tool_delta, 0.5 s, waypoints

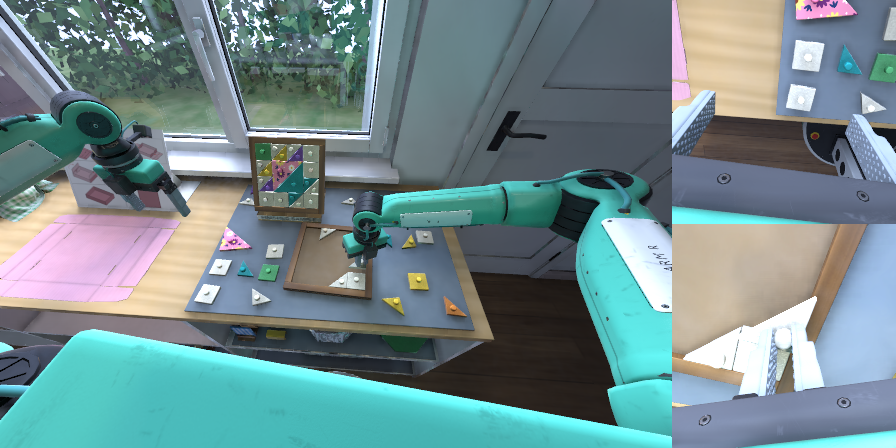R 77 576 357, 0 100 -1, 94 0 34, 13. L -413 374 377, 0 100 0, 99 0 -15, 110. Base. Head 9 49. Camera 1403, 0 75 66, 100 0 0

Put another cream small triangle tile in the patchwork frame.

R499500518500501499495 L500500500500500500500 B500500500
